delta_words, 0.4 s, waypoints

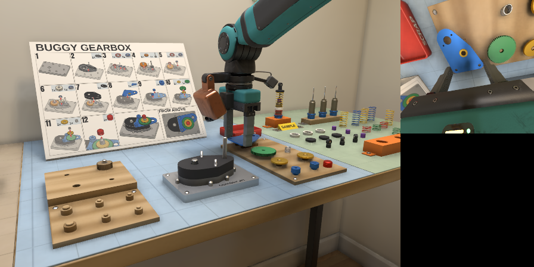R 92 208 742, 0 100 0, 47 -1 -88, 72. Camera 1044, 0 26 97, 100 0 0

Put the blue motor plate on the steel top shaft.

R left 55 up 69 near 141 cw 1 close 16
